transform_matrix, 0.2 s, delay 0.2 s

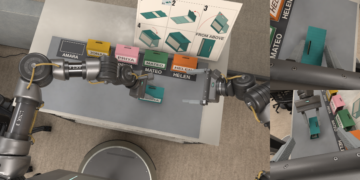R 522 -263 979, 1 82 -57, 100 -2 0, 110. L 511 -126 855, -1 -61 -79, -100 2 0, 51. Base. Camera 269 -106 1879, 22 5 -97, 17 -99 -1
right matrix: 0.012 1.000 0.012 0.522 0.574 -0.017 0.818 -0.263 0.818 -0.002 -0.575 0.979; gripper: 0.110
left matrix: -0.012 -1.000 -0.015 0.511 -0.790 0.019 -0.613 -0.126 0.613 0.004 -0.790 0.855; gripper: 0.051
base: 0.000 0.000 0.000

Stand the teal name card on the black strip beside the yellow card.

right matrix: 0.011 1.000 0.013 0.522 0.574 -0.017 0.818 -0.263 0.818 -0.002 -0.575 0.979
left matrix: -0.013 -1.000 -0.014 0.515 -0.785 0.019 -0.620 -0.084 0.620 0.003 -0.785 0.862; gripper: 0.047
